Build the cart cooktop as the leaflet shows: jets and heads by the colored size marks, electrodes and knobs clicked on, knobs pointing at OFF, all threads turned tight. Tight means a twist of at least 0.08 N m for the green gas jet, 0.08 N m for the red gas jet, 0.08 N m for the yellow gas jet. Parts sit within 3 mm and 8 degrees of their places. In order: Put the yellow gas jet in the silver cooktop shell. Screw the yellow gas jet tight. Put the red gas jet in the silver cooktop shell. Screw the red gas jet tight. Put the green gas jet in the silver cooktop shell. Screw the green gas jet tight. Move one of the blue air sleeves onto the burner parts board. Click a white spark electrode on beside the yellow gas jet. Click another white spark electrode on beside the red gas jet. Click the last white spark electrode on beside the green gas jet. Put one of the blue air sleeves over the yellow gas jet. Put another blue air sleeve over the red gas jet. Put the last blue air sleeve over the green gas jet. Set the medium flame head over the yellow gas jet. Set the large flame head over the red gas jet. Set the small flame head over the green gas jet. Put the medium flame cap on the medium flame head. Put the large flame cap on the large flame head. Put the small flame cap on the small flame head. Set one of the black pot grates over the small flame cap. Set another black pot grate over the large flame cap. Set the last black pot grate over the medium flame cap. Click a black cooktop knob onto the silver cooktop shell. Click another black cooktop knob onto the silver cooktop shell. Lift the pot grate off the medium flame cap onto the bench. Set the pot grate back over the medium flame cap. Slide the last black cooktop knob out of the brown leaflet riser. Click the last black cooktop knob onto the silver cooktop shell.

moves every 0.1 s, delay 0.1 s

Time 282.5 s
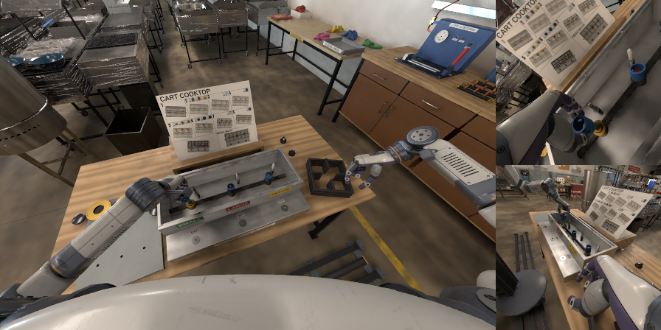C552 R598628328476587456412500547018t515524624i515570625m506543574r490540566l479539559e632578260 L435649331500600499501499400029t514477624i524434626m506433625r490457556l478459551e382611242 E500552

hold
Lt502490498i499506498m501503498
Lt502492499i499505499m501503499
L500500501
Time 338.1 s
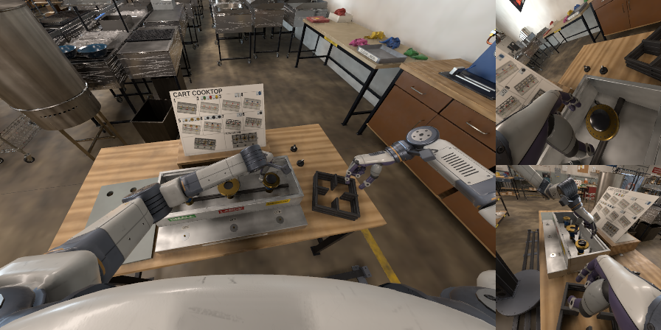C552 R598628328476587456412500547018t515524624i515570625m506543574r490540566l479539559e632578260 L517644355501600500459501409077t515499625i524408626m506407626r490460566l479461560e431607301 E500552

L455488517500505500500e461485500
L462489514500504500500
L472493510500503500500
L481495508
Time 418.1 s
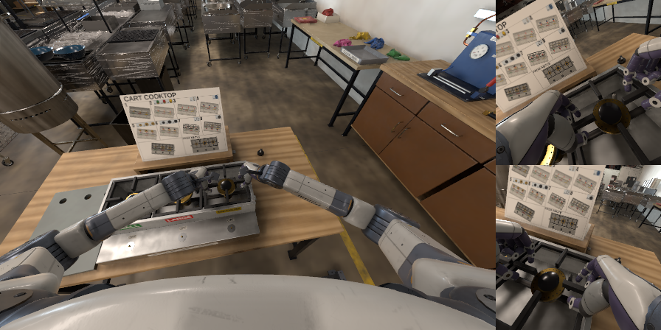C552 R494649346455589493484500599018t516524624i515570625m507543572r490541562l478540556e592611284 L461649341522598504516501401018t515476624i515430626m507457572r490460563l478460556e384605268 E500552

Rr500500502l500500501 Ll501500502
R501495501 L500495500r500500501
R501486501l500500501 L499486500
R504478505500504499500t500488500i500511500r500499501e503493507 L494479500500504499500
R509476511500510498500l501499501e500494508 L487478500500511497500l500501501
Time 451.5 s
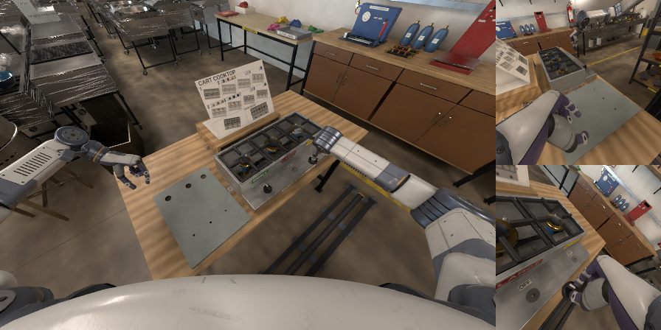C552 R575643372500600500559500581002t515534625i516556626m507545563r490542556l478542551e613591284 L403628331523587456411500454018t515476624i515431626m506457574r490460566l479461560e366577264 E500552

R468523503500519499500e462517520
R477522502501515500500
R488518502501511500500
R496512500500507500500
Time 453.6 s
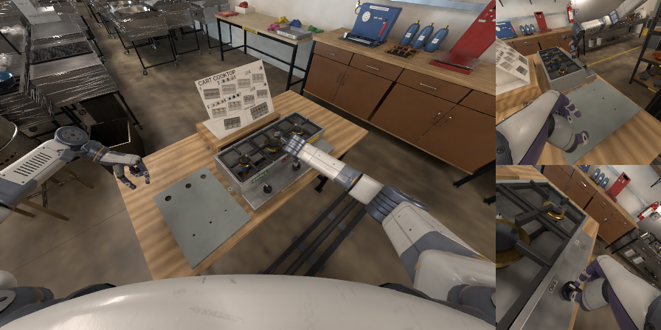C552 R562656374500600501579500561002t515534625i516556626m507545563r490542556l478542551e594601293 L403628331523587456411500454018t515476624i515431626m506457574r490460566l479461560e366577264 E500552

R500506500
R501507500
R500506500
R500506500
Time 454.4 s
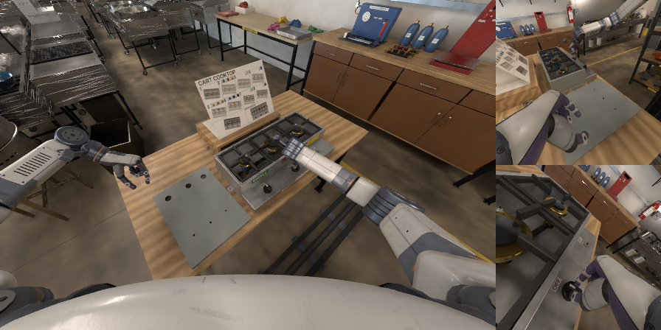C552 R562660374499600501579500561002t515534625i516556626m507545563r490542556l478542551e593603292 L403628331523587456411500454018t515476624i515431626m506457574r490460566l479461560e366577264 E500552

hold
hold
hold
hold
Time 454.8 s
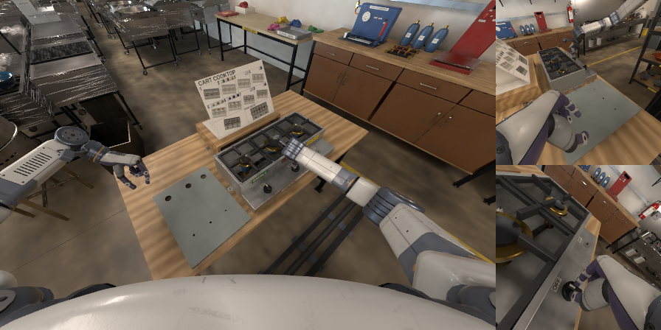C552 R562660374499600501579500561002t515534625i516556626m507545563r490542556l478542551e593603292 L403628331523587456411500454018t515476624i515431626m506457574r490460566l479461560e366577264 E500552

hold
Rt501513496i502488495r500501500
R500501500t501519494i503483493
R500502500t501519493
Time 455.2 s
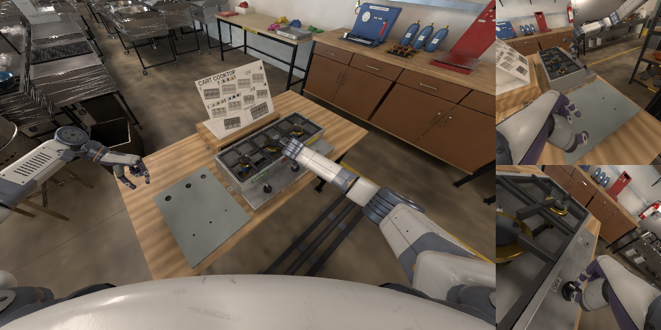C552 R562660374499600501579500561002t515534625i516556626m507545563r490542556l478542551e593603292 L403628331523587456411500454018t515476624i515431626m506457574r490460566l479461560e366577264 E500552

R500504500i503482493
R500507500
R500509500 L500500501
R500511500
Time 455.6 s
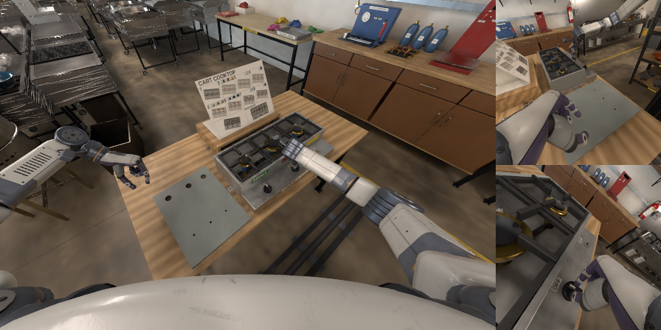C552 R562661375499600502579499561001t514535624i516556626m507545563r490543556l478542551e593603293 L403628331523587456411500454018t515476624i515431626m506457574r490460566l479461560e366577265 E500552

R501514500
R501516500
R500518500
R501503503500500500500
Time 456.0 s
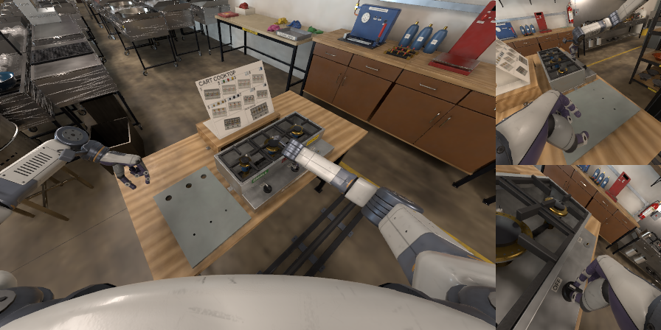C552 R562661375499600503580499561002t514534624i516555626m507545563r490543556l478542551e593603293 L403628332523587456411500454018t515476624i515431626m506457574r490460566l479461560e367577266 E500552

hold
hold
hold
R501503502
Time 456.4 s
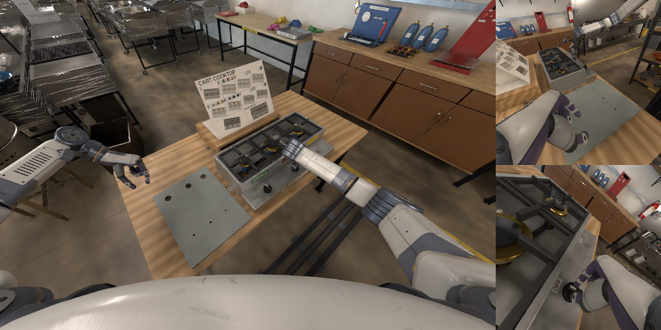C552 R562661375499600503580499561002t513533624i516554626m507545563r490543556l478542551e593603292 L403628331523587456411500454018t515476624i515431626m506457574r490460566l479461560e366577265 E500552

L500501502
Rt504519494i503484494
Rt501509498i501492498
R500502502t500499500i500501500
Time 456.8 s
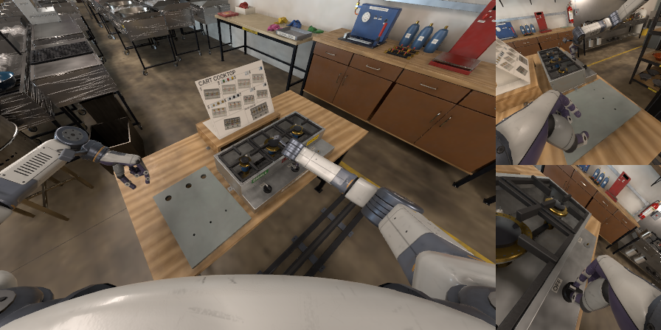C552 R562661375499600503580499561002t514533624i516554626m507545563r490543556l478542551e593603293 L403628332523587456411500454018t515476624i515431626m506457574r490460566l479461560e366577265 E500552

R500502502t500498500i500503500
Rt500496500i499505500
Rt502492499i499512499m500499503r500499502l500499501
Rt503492500i499510500m500499504r500498504l501497503
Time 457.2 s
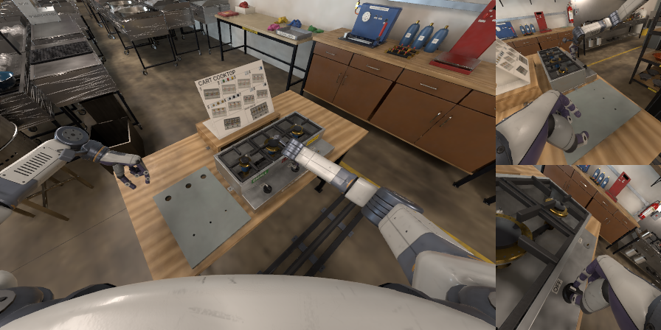C552 R562661375499600503580499561007t512530624i516558626m507545563r490543556l478542551e593603292 L403628332523587456411500454018t515476624i515431626m506457574r490460566l479461560e366577265 E500552

Rt503492500m500499508r500498507l501498505
Rt502497500m500500505l500499503
Rt501502500m499500504l500500502
Rt500504500m499500502r500500502l500500502
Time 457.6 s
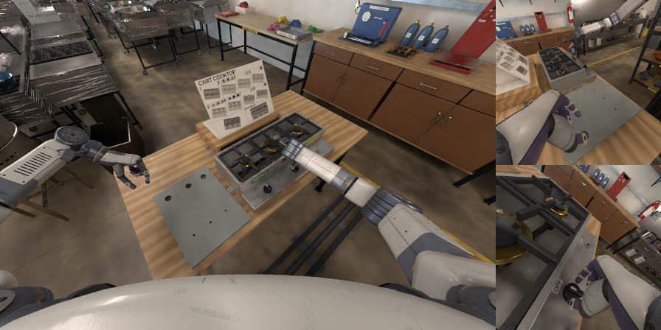C552 R562661375499600503580499561018t516523624i515567626m507544570r490541563l478539556e592603292 L403628331523587456411500454018t515476624i515431626m506457574r490460566l479461560e366577265 E500552

Rm500500502r500500502
R501494500500496501500m500500502r500500502 L502501504502499500500
R502486500501491502500t499502500m500500502l501500502 L504503510505497501500
R506482502502486503500m500500502 L508505519509495501500
R509485503502483504500m500500502 L512507527513493502500
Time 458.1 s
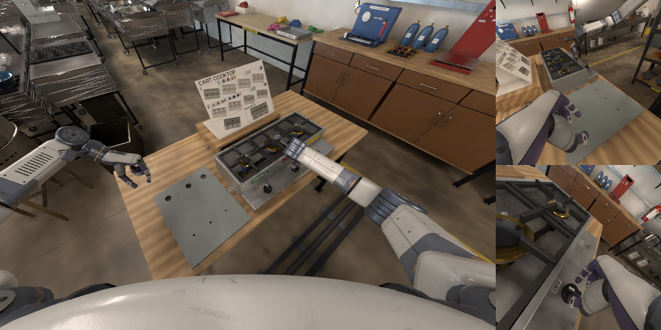C552 R562660375498600503577499564014t515526624i515567626m506544572r490541565l478539558e595602291 L404628333523588458412501453018t515476624i515431626m506457574r490460566l479461560e367577265 E500552

R512488504502481505500l500500501 L515509532516492502500
R514490504502481505500 L515511534518492503500
R515490505502480505500e527484488 L515511535518491503500
R514490505502480505500 L515511535518491502500
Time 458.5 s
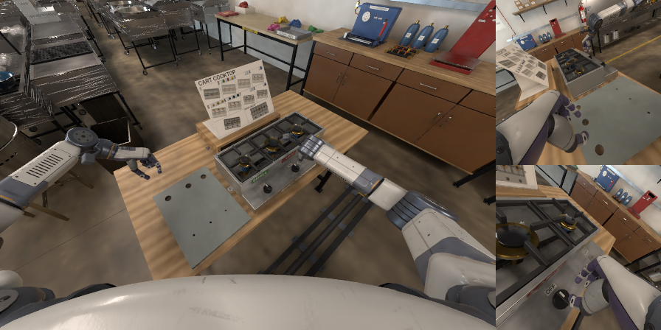C552 R566653377491599505557501582013t515527624i515567626m506544574r490541566l479539559e606598286 L409633347524595480417510445018t515476624i515431626m506457574r490460566l479461560e368580265 E500552

R514489505502481505500 L515511535518491502500
R514490504501481505500 L516512535518491502500
R514490504501481505500 L516511535518490503500e508513504
R514491503501481506500 L516513535519490503500e510515506
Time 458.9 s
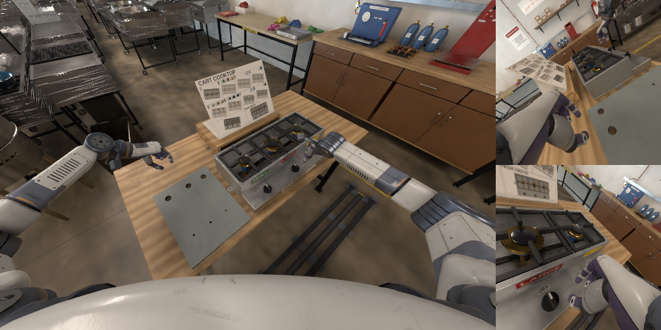C552 R571649378484599504535502594013t515527624i515567626m506544574r490541566l479539559e614592282 L415636360523597504423520439018t515476624i515431626m506457574r490460566l479461560e371586267 E500552

R513492501502481506500 L516512535519491503500e512517507
R513492500502481505500 L516513535518491502500
R513491498501481505500 L516513536518491502500
R512491496501481505500 L516513536518491503500
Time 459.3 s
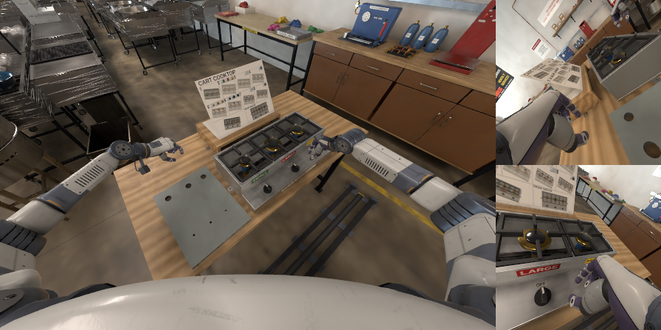C552 R577645379476597500505501600013t515527624i515567626m506544574r490541566l479539559e620587279 L422642377517593534431536437018t515476624i515431626m506457574r490460566l479461560e376593270 E500552

R514490490500481505500 L516514536518490503500
R516488483498481505500 L517513536518490503500
R517488475497481504500 L517513535518491503500
R514490470498481504500 L516511534518492503500
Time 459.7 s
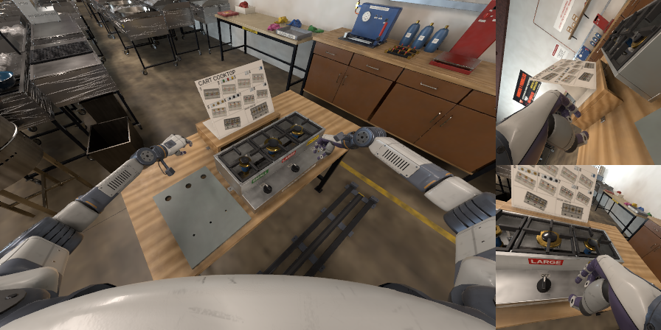C552 R582641374470595492478501597013t515527624i515567626m506544574r490541566l479539559e623584276 L429647393508581557439549439018t515476624i515431626m506457574r490460566l479461560e387603275 E500552

R512491467498482504500 L514512533517492503500
R511491469497483504500 L513513530515491502500
R511492470497484504500 L512514529514492502500
R511492468496483504500 L512514527513492503500
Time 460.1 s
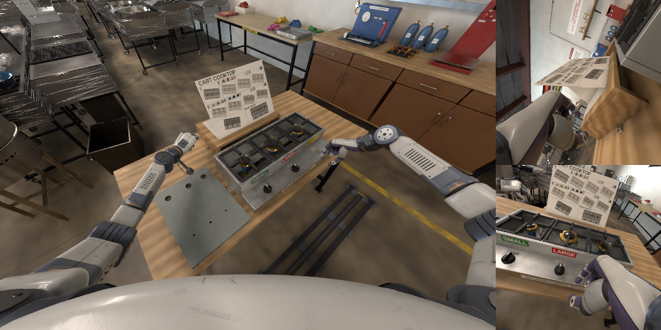C552 R587637363469593483457502590013t515527624i515567626m506544574r490541566l479539559e627581270 L434650406500568574443560444018t515476624i515431626m506457574r490460566l479461560e414619279 E500552

R513492465496481504500 L513512524512493502500
R513490464496481504500 L511508515508495501500
R512490463496481504500e507490491
R511490462497480504500
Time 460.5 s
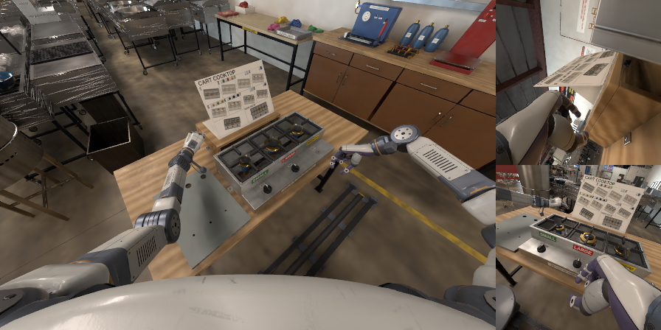C552 R592633347470590470433502574013t515527624i515567626m506544574r490541566l479539559e630579265 L439654417490553584447569451018t515476624i515431626m506457574r490460566l479461560e438619289 E500552

R512490463497481504500
R511492469497484503500 L500500500
R509494476497487503500
R505497486497492502500
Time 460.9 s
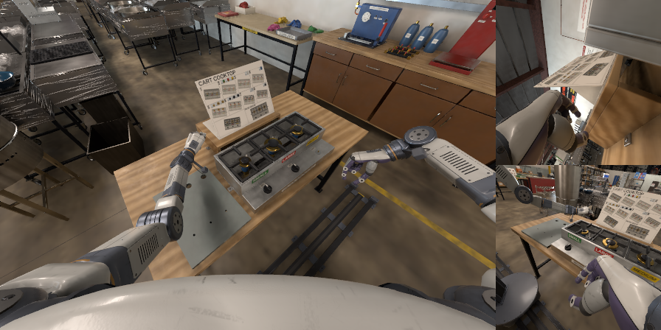C552 R597629333473588461418500557013t515527624i515567626m506544574r490541566l479539559e633576261 L439654418490552584447569451018t515476624i515431626m506457574r490460566l479461560e439619290 E500552

hold
hold
hold
hold
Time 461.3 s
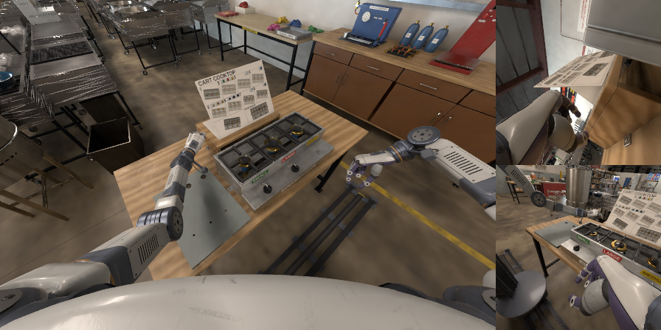C552 R598628328475586456413500549013t515527624i515567626m506544574r490541566l479539559e633575261 L439655417490553584447569451018t515476624i515431626m506457574r490460566l479461560e439619289 E500552

hold
R500501500 L501500500
R500501499
hold
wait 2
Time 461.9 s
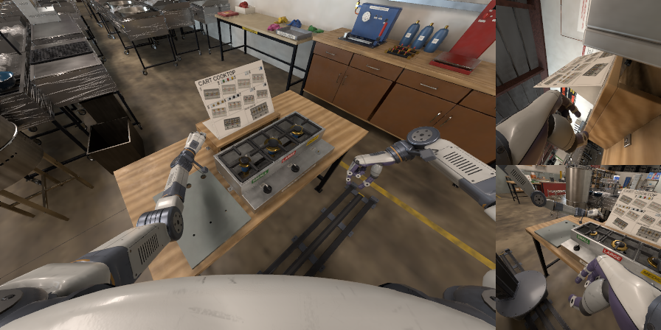C552 R598628328475586456413500549013t515527624i515567626m506544574r490541566l479539559e633575260 L439655417490553584447569451018t515476624i515431626m506457574r490460566l479461560e439619289 E500552

R499499499496504499500
R498498498492508499500
R498497497489512498500
R497497496487513498500
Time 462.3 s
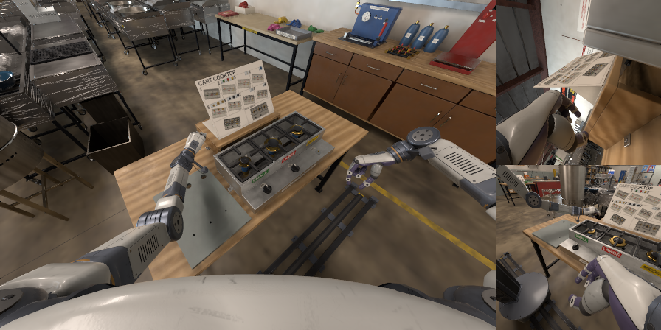C552 R598628327474584453415503553013t515527624i515567626m506544574r490541566l479539559e633575260 L439655417490553584447569451018t515476624i515431626m506457574r490460566l479461560e439619289 E500552

R497497497488512498500
R498498498490510499500
R499498499494506499500 L500500500
hold
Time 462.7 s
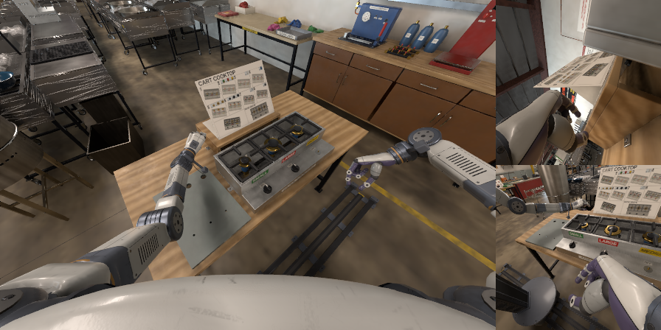C552 R596626326467576444426515565013t515527624i515567626m506544574r490541566l479539559e634574259 L439654417490553584447569451018t515476624i515431626m506457574r490460566l479461560e439619290 E500552

hold
hold
Rt505502500i500503500m500500501
Rt528515497i499523500m499502517r500499507l500500501
Rt547533485i504552491m497527545r499506532l500499513
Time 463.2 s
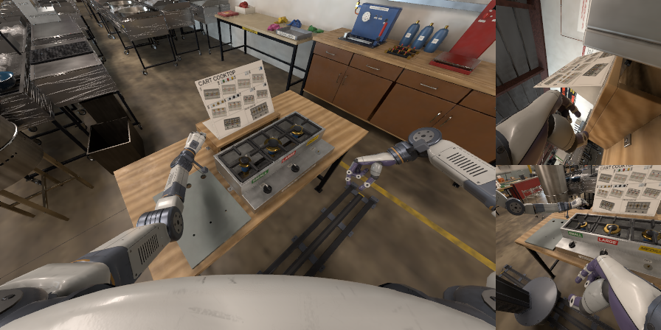C552 R596626326466575443427517566013t515527624i515567626m506544574r490541566l479539559e634574259 L439654417490553584447569451018t515476624i515431626m506457574r490460566l479461560e439619289 E500552

Rt546550469i508562479m495578545r494547554l493522540
Rt522558457i509549476m497600516r493592534l482564538
Rt497547462i508526482m501584483r494593503l479578515
Rt487529476l486561489
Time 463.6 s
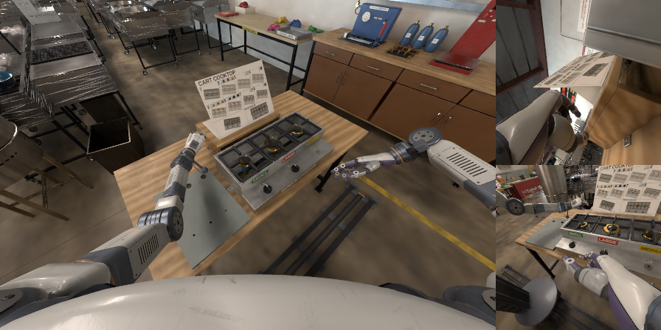C552 R596626326466575443427517566031t570575597i522630609m502612626r486582621l473558600e634574259 L439654417490553584447569451018t515476624i515431626m506457574r490460566l479461560e439619289 E500552

Rt492510493i503506493r500519487l496528483
Rt495503500m501504496r500508492l501511490
Rt496501502r500506494
Rt496502499
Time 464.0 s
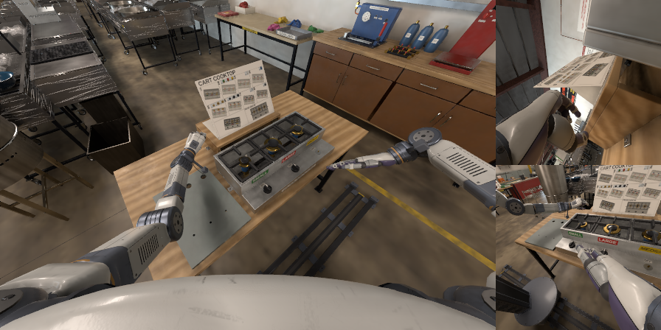C552 R596626326466575443427517566031t558602575i527642598m504653602r483641601l459622586e634574259 L439654417490553584447569451018t515476624i515431626m506457574r490460566l479461560e439619289 E500552

hold
hold
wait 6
Rt501500500i500501500
Rt505497502i502501499m500500499r499500500
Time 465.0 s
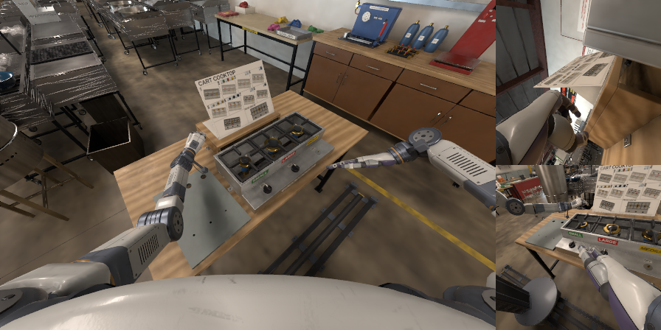C552 R596626326466575443427517566030t555604574i527643597m505654602r483645597l460623585e634574259 L439654417490553584447569451018t515476624i515431626m506457574r490460566l479461560e439619289 E500552

Rt508493506i505502498m500502498r498501499l498500499
Rt507490509i507501497m501503496r496502497l495501498
Rt508490508m501503496r495503496l492501497
Rt507490507l493501498
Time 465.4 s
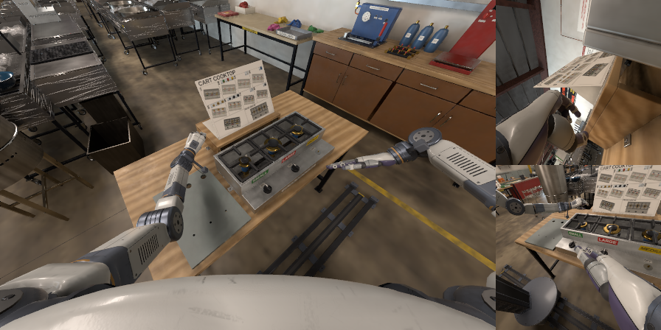C552 R596626326466575443427517566037t562598579i531644596m505655600r481646596l458623584e634574259 L439654417490553584447569451018t515476624i515431626m506457574r490460566l479461560e439619289 E500552

hold
Rt503496502i501503496
Rl499500499
Ri499491509m500486515r501488513l502492509
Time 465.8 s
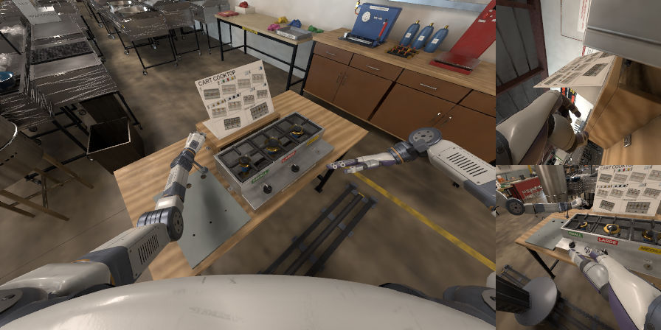C552 R596626326466575443427517566046t568589586i534643597m506657597r477648593l452623583e634574259 L439654417490553584447569451018t515476624i515431626m506457574r490460566l479461560e439619289 E500552

Rt500499501l502492509
Rm500487514r502487513
Ri499495503m500494505l500497502
Ri501507492m500499501r500499501l498506494
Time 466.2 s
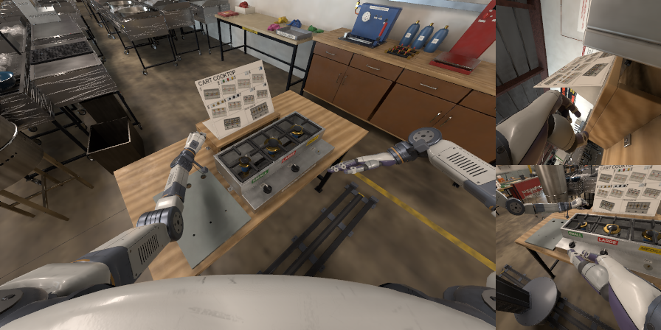C552 R596626326466575443427517566036t569588587i533633608m505644612r478636606l454613594e634574259 L439654417490553584447569451018t515476624i515431626m506457574r490460566l479461560e439619289 E500552

Rt498501499i501507493m500499500r500498502l498505494
Rt497502499i501505495m500496503r500496503l499504496
Rt496503499m500495504r501495504
Rt495504498m500495504l501498502
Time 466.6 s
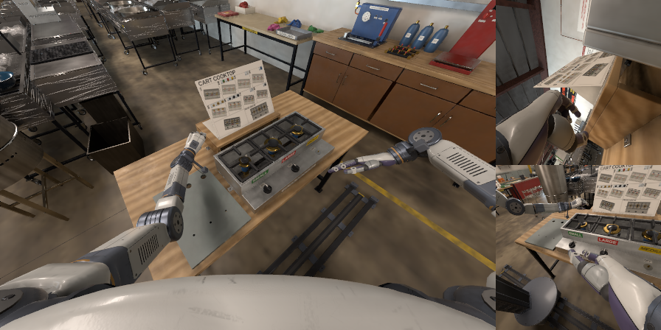C552 R596626326466575443427517566035t567589586i533635606m505641614r479633609l452617590e634574259 L439654417490553584447569451018t515476624i515431626m506457574r490460566l479461560e439619289 E500552

Rt495504498m500495503r501496503
Rr500496502
Rt497501499m500496503r500496502l500498502
Rm500495503r500496502
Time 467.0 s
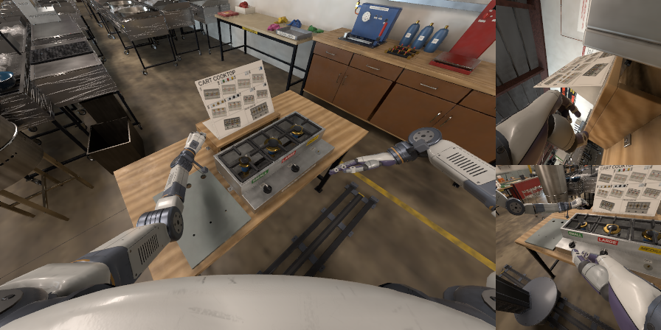C552 R596626326466575443427517566027t562592584i533633608m505635618r480628613l453615592e634574259 L439654417490553584447569451018t515476624i515431626m506457574r490460566l479461560e439619289 E500552

Rt508495502i500501499m500508495r499507495l500497502
hold
Rt507495502
Rt502498501
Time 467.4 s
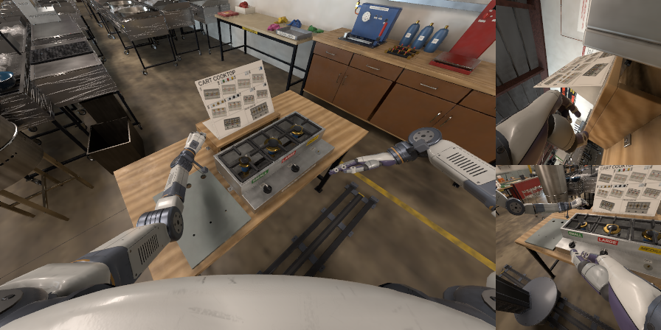C552 R596626326466575443427517566031t567590586i532632609m505639616r479630610l453612595e634574259 L439654417490553584447569451018t515476624i515431626m506457574r490460566l479461560e439619289 E500552

Ri500503497m500495503r501490507l502493505
Rm500496503
Rm500494504r502489507l502492505
Rm500490506r502489505l503492504
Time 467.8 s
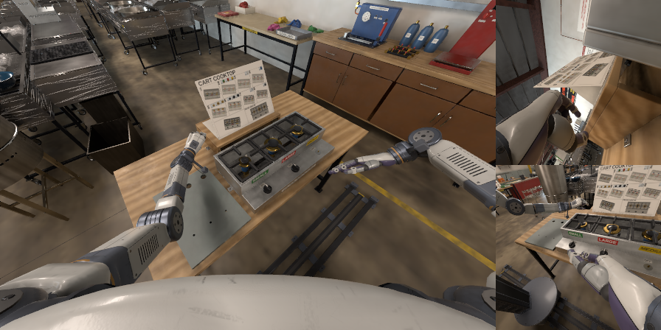C552 R596626326466575443427517566032t569588587i532632609m505638617r479625614l455606598e634574259 L439654417490553584447569451018t515476624i515431626m506457574r490460566l479461560e439619289 E500552

Ri501503496r502490504l503492504
Ri501508492m500490505r501489504l503491504
Rm500489504r501488504l502490503
Ri501508492m500489504r501487504l502491503
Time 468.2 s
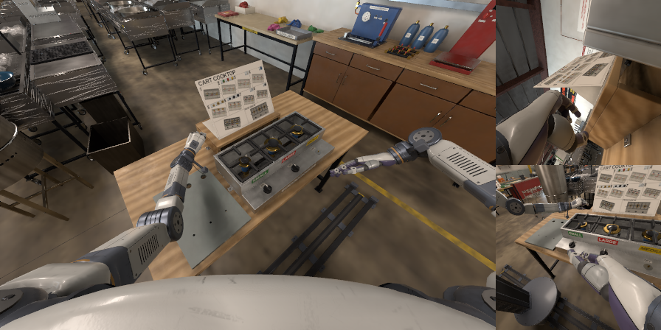C552 R596626326466575443427517566028t569588587i532633608m505627623r482613620l458597603e634574259 L439654417490553584447569451018t515476624i515431626m506457574r490460566l479461560e439619289 E500552

Ri501506493m500488504r501488503l502491502
Ri501506493m500487504r501488502l503490502
Ri501505494m500487503r501489501l502491501
Ri501505494m500488502r502489500l502491500
